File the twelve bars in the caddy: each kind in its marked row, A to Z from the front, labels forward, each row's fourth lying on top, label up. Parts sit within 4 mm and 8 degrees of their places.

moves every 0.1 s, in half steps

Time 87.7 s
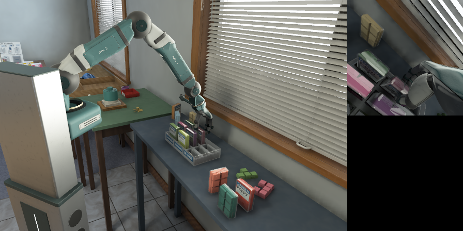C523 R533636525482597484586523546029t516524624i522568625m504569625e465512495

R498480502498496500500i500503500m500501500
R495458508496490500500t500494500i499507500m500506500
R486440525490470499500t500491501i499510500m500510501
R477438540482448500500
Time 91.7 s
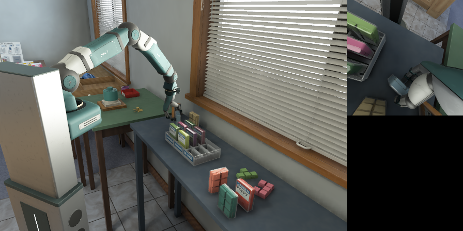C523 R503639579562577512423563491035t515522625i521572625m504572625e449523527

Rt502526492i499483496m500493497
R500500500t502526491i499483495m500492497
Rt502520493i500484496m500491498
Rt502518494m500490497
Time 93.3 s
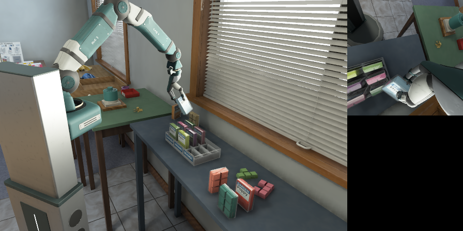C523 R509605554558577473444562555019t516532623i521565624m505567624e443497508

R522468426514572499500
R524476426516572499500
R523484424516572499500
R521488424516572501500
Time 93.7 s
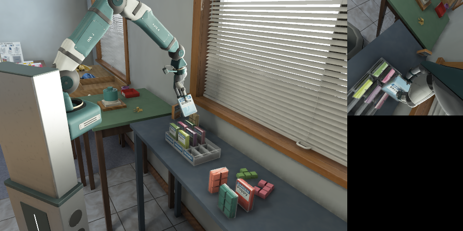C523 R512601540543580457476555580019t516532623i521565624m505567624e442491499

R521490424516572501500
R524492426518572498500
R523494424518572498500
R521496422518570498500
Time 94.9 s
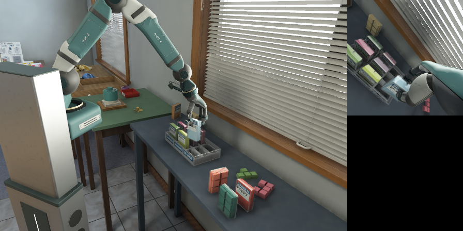C523 R522614497486596477586523546019t516532623i521565624m505567624e448489480

R499568492
R500546496
R500522500
R500508500
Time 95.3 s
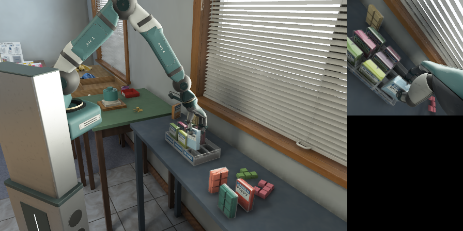C523 R522623497486596477586523545019t516532623i521565624m505567624e454495481

hold
Rt502521493i499483495
R498500500500500498500
R498504500504504496500
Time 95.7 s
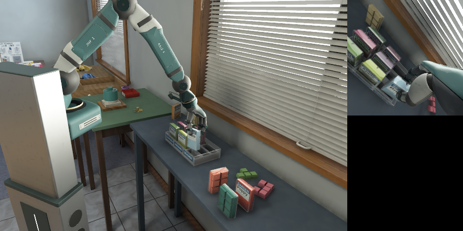C523 R522623497487597477586522545019t516531623i521564625m505566624e454495481

R496510500505508492500
R496514500507508491500
R496516500505506492500
R496518500504504496500
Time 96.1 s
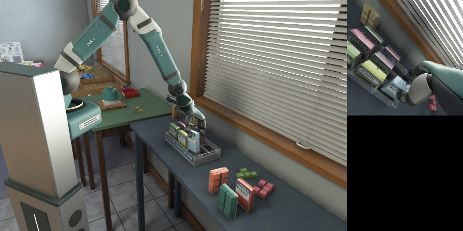C523 R522626497492598482590515541019t515531623i521564625m505566624e455495481

R498518500502502498500
R500518500
R500518500
R500520500
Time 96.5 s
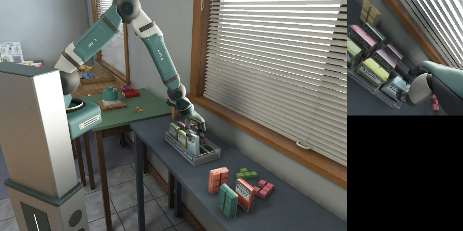C523 R521630497492598482590515541019t515531623i521564625m505566624e457498481

R500522500
R500522500
R500522500t502517495i499488496m500494498
R500514500t501506499i500496499m500498500
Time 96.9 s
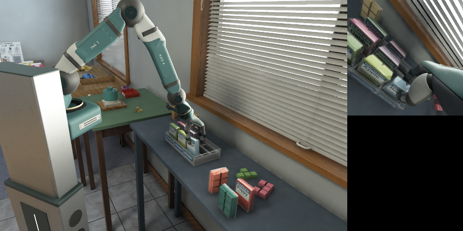C523 R522635497492598482590515541020t516531624i521564625m505566624e460501482

R502504500t500499500i500501500m500501500
Rt500497500i500503500m500503500
Rt500496500i500505500m500505500
Rm500504500
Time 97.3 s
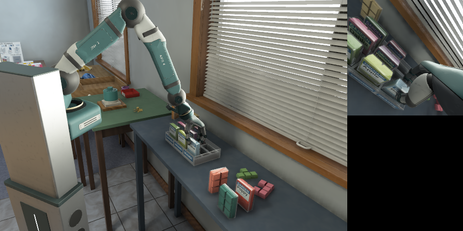C523 R522635497492598482590514541027t515527624i521568625m505570625e461501482

Rt500496500m500501500
R500498500
R500482498t500497500i500501500m499500500
R501462494502506502500t500493500i500506500m500506500
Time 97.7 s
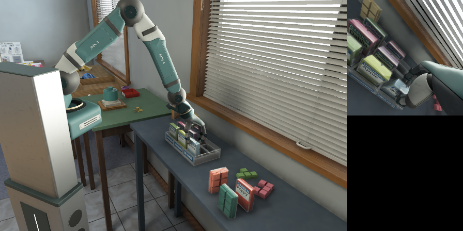C523 R522634497492598482590515541031t515524624i521570625m504570625e460500482

R512444475505520508500t500490500i500509500m500509500
R522434454509536515500
R531438435514550521500
R534450425514558523500
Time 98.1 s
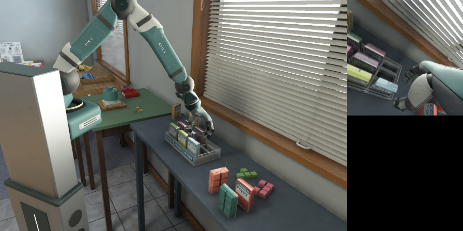C523 R526620487477597495596523515049t515515624i521579625m504579625e455495476

R535466419514562525500
R535478417514562523500
R535488415512564523500
R535494415512564523500
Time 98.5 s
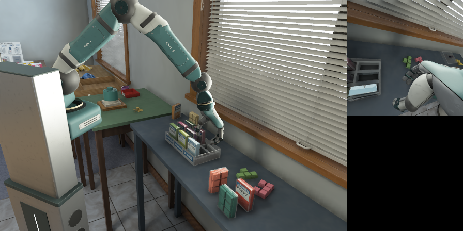C523 R532616473465592515590538480050t515514624i521579625m504579625e458497468

R535498415512564523500
R533504415510564521500
R531508415508564521500
R531514417508562521500
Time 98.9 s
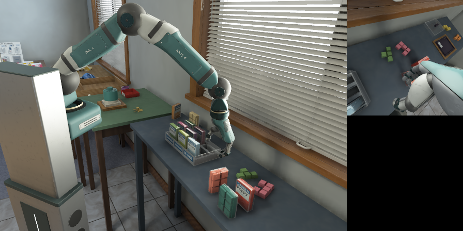C523 R540616455464583542560555442050t515514624i521579625m504579625e465506459

R527520423506558520500
R524528434504552518500
R516530454503536512500
R510528475501520508500
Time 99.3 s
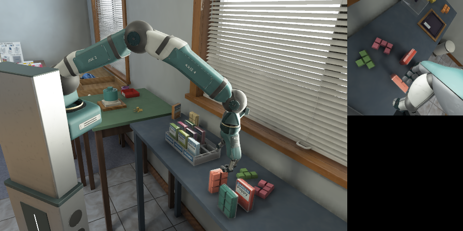C523 R544621443470578555533562429050t515514624i521579625m504579625e472518451

R503516492
hold
R500500500
hold
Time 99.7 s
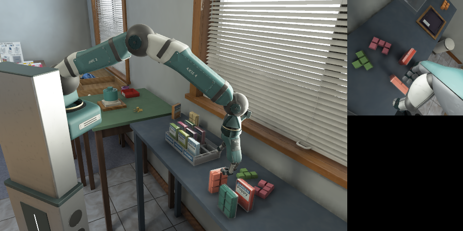C523 R545623442471578556530563428050t515514624i521579625m504579625e473520450

R500504500
R500520502
R500538502
R502552502
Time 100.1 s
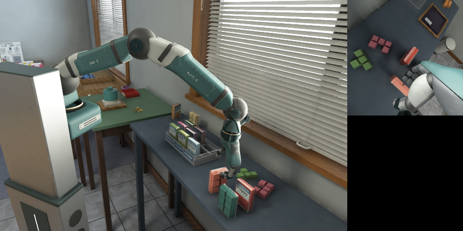C523 R545629442471578556530563428050t515514624i521579625m504579625e474523450

R502558502t500505500i500495500m500496500
R500554500
R498542500t500505500i500495500m500496500
R498522500t500504500i500495500m500496500
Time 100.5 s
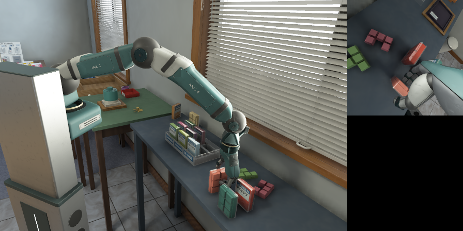C523 R545639442470578556530563428041t515519624i521574625m504575625e477530449

R500508500m500496500
Rt500503500i500496500m500496500
R500500500t500498500i500501500m500496500
Ri500501500m500496500
